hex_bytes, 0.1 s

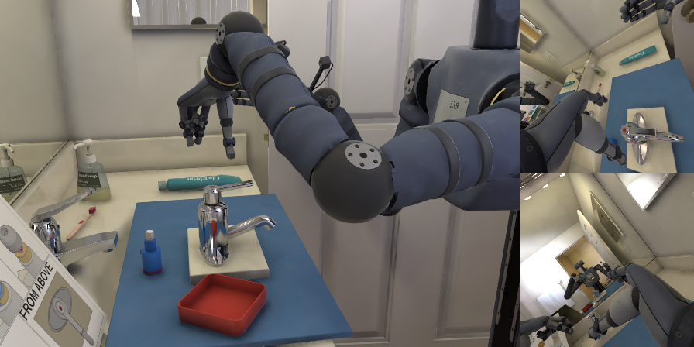R -32 163 1097, -60 5 -80, -77 -30 56, 96, tips 15 -12 123, 21 106 124, 4 106 125, -13 107 122, -28 104 102. L -90 217 844, -3 100 0, 64 2 -77, 96, tips 15 12 123, 23 -106 124, 6 -106 125, -10 -40 66, -21 -39 60. Base. Camera 453, 0 31 95, 100 1 0

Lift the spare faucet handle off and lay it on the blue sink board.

800800800800800800000800800800800800800800800800800800800800800800807802803800800800000800800800800800800800800800800800800800800800800800800
